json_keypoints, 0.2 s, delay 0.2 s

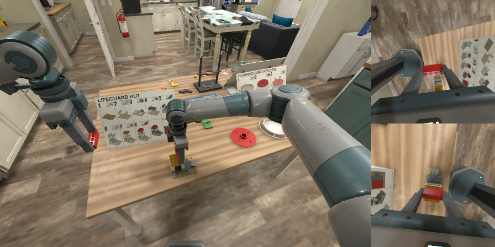R 515 30 131, 0 0 -100, -96 -26 0, 63. L 431 303 348, 0 0 -100, 96 27 0, 63. Base. Head 0 45. Camera 137 2 713, 71 0 -71, 0 -100 0
{"right": {"points": [515.4, 30.6, 251.3, 555.4, 41.1, 131.3, 475.5, 19.3, 131.3]}, "left": {"points": [431.0, 303.7, 467.7, 471.2, 314.6, 347.8, 391.4, 292.4, 347.6]}, "base": [0.0, 0.0, 0.000], "head": [0.001, 0.781]}

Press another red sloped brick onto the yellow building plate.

{"right": {"points": [515.1, 30.2, 237.9, 550.5, 39.4, 118.0, 480.2, 20.3, 117.9]}, "left": {"points": [430.8, 303.6, 467.7, 466.2, 313.3, 347.8, 396.0, 293.8, 347.6]}, "base": [0.1, -0.1, 0.000]}
